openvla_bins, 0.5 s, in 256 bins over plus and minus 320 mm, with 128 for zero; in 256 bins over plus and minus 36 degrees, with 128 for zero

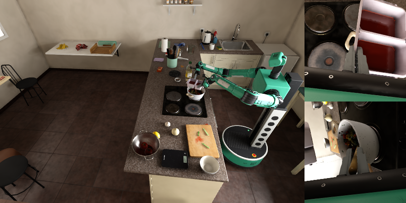R 525 -281 2046, -36 89 -27, 3 30 96, 8. L 487 -157 1738, -56 31 76, 46 -65 60, 3. Base. Camera 1305, -3 -76 -65

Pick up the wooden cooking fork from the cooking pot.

137 121 127 128 147 146 1 127 135 132 92 117 144 0 128 128 128
